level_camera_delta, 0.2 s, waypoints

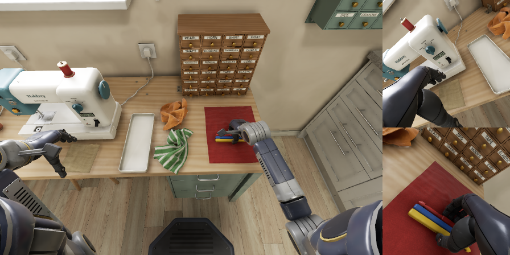R 189 659 407, 0 100 0, -2 0 100, 39, tips 15 21 124, 21 75 126, 4 75 125, -12 73 122, -28 72 109. L -379 474 226, 0 100 0, 17 0 -99, 96, tips 15 12 123, 21 -106 124, 4 -106 125, -13 -107 122, -28 -104 102. Base. Head 0 55. Camera 904, 0 82 57, 100 0 0

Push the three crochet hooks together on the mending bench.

R500500500500500500485t500502500i500498500m500499500r500499500l500500500 L500500500 B500500500
